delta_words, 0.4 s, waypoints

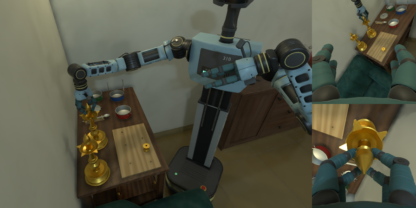R -359 610 754, 0 100 0, -77 0 -64, 23, tips 19 -19 130, 19 20 131, -19 5 126, -19 -7 126. L 195 296 531, -81 53 26, 51 42 75, 112, tips 19 66 131, 19 -66 131, -19 -66 131, -19 66 131. Base. Camera 867, 1 60 80, 100 -2 0

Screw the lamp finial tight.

R right 16 away 4 cw 52 close 14t500513495i500477491m500494497r500507497 L right 0 tipaway 0 B501499500
